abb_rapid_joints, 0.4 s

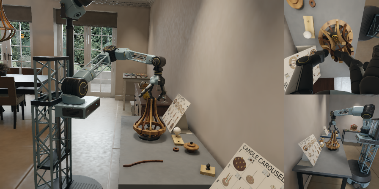R joints -76 62 -92 108 61 83 144, 619 209 317, -1 -4 -100, -100 -10 2, 16, tips 0 -22 175, 30 124 158, 0 18 177, -30 120 161. Torso joints 494. Base. Camera 655 -1475 674, -8 98 -20, 99 10 5
MoveAbsJ [-76.2,62.1,-91.7,107.7,60.5,82.9,144.4], vmax, fine, tool0;
g_MoveTo 16.2;
Set_thumb [0.0,-21.6,175.3];
Set_index [30.3,123.6,157.7];
Set_middle [0.0,18.0,177.5];
Set_ring [-30.3,119.8,161.3];
Set_torso [493.6];
Set_base [0.0,0.0,0.0];

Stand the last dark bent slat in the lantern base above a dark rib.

MoveAbsJ [-75.4,58.4,-93.6,107.8,56.6,83.1,136.0], vmax, fine, tool0;
g_MoveTo 0.0;
Set_thumb [0.0,-15.6,173.5];
Set_index [30.3,121.0,159.8];
Set_middle [0.0,9.9,174.3];
Set_ring [-30.3,121.7,159.4];
Set_torso [492.8];
